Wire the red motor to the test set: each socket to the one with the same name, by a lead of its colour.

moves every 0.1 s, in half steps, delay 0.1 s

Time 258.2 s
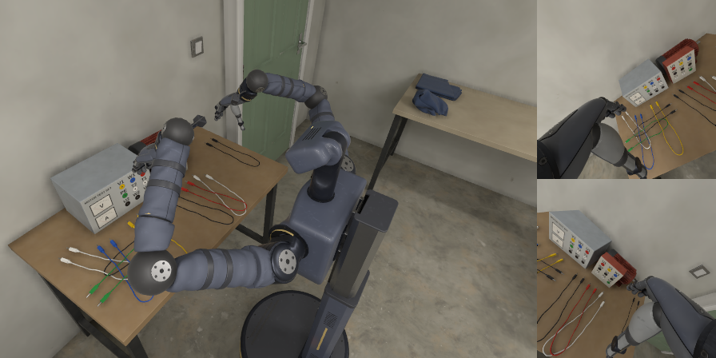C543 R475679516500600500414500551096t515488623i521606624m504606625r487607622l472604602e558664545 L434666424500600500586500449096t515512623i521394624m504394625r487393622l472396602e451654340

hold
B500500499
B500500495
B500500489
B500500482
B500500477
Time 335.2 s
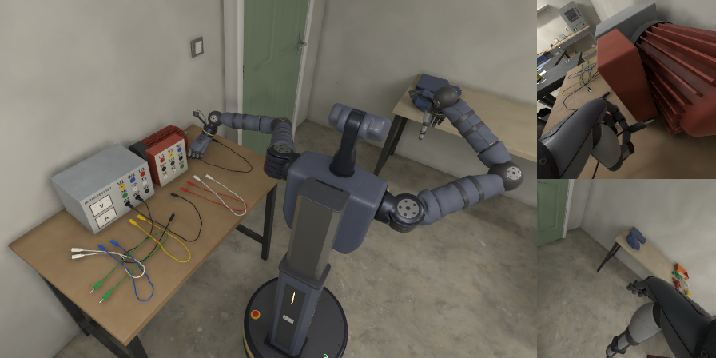C543 R666679521500600500549500587096t515488623i521606624m504606625r487607622l472604602e696664439 L427762559483598512553499585000t517462606i519447608m507455563r490458556l478459551e528710558

L465500397499498502500
L461498395
L461500395
L462500397
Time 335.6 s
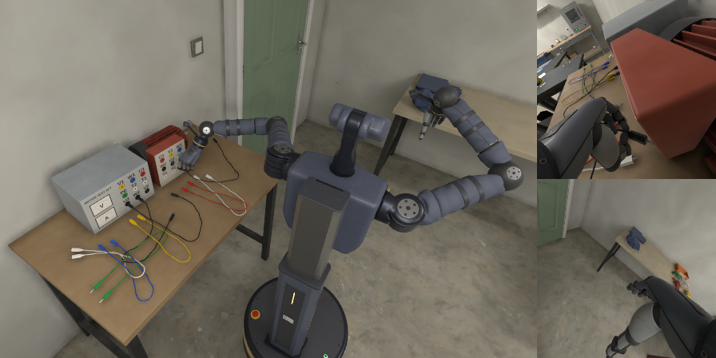C543 R666679521500600500549500587096t515488623i521606624m504606625r487607622l472604602e696664439 L419762537482598511553500585000t513462606i520449607m507455563r490457556l478459551e522709558

L463500399e438486497
L466500398e431482493
L466500398
L467508404500498500500
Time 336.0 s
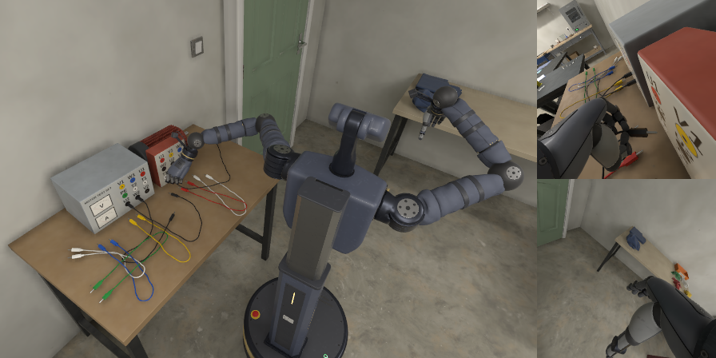C543 R666679522500600500549500587096t515488623i521606624m504606625r487607622l472604602e696664439 L410762512482598511553500585000t514462606i519449607m507455563r490457556l478459551e505706557

L469516414
L475524432
L482526449
L489524466
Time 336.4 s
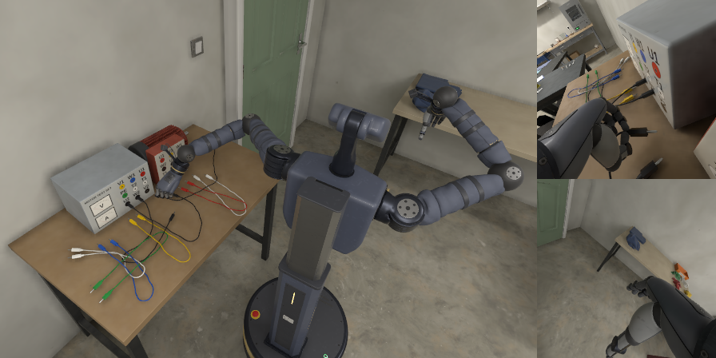C543 R666679521500600500549500587096t515488623i521606624m504606625r487607622l472604602e696664439 L405765496482598511552500585000t514462606i519449607m507455563r490457556l478459551e494706554

L495518481
L498510493
hold
hold
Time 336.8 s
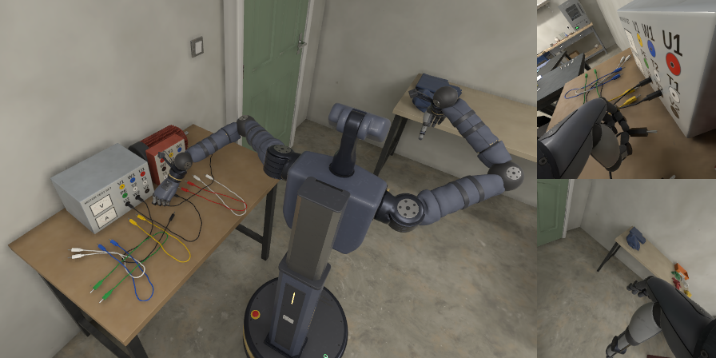C543 R666679521500600500549500587096t515488623i521606624m504606625r487607622l472604602e696664439 L403769491482598511552500585000t514462606i519449607m507455563r490457556l478459551e490707552

hold
hold
L504486495t506483490i503515490
L512472492502502501500t506479486i504519486
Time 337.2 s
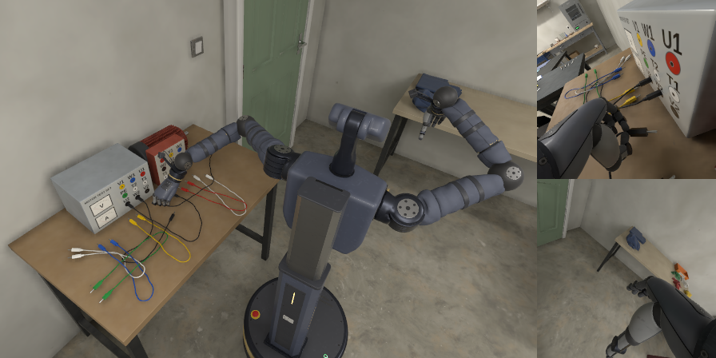C543 R666679521500600500549500587096t515488623i521606624m504606625r487607622l472604602e696664439 L403768491482598511552500585000t514462606i519449607m507455563r490457556l478459551e490707552

L529466483t507478485i505519485
L548468472500504500500t507477485
L566480463500506500500t507480488i504517487
L576492456500506500500t506483490i503515489m500500501
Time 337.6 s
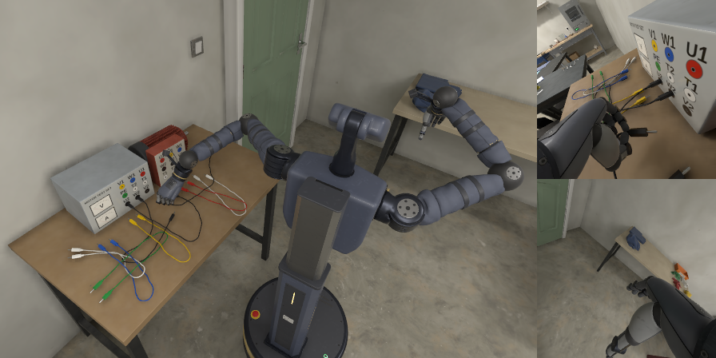C543 R666679521500600500549500587096t515488623i521606624m504606625r487607622l472604602e696664439 L413762486482598512554500584000t513462606i519449608m507455563r490457556l478459551e494705554

L580500454498506499500t506485492i503513491m500501502r500500501l500500501
L578504455498506499500t505488494i502510493r500501502l501500502
L569520458t505491496i501507496m500501503r500501503l501501502
L559540465501504498500t505495498i501504498m500500503r500501503l501501503e505536494
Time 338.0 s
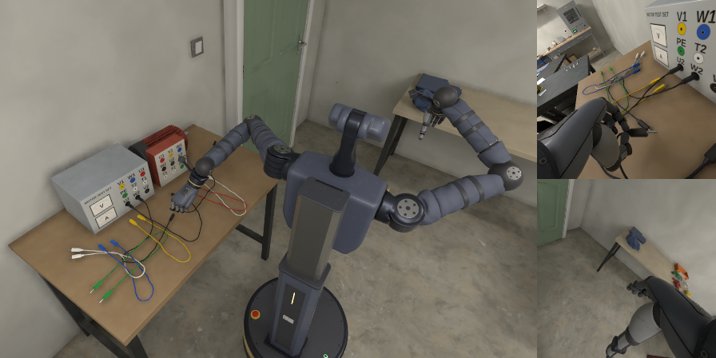C543 R666679521500600500549500587096t515488623i521606624m504606625r487607622l472604602e696664439 L429764476482598512558500582000t514462606i519449608m507456565r490458558l479459553e497708554

L535558479t504495498m500500504r500501503l500501503
L512566492500502500500r500501503
L501556498i500505497m500500503l500500502
L500538500i500504497
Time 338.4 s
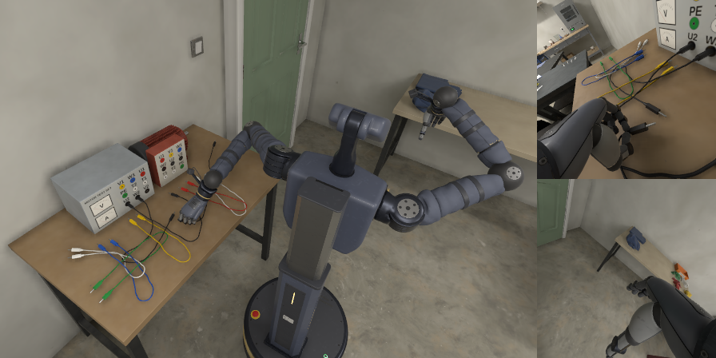C543 R666679521500600500549500587096t515488623i521606624m504606625r487607622l472604602e696664439 L433776473482598513559500581000t516463607i520449608m507456569r490459562l478460556e498716553

L500518500t502500499i500498499m500500502r500500501
Lt501509501i498485500m500500502r500500502l501501502
L500500500t499517500i497478500m500500502l501501503
Lt499514499i497481500m500500503r500500502
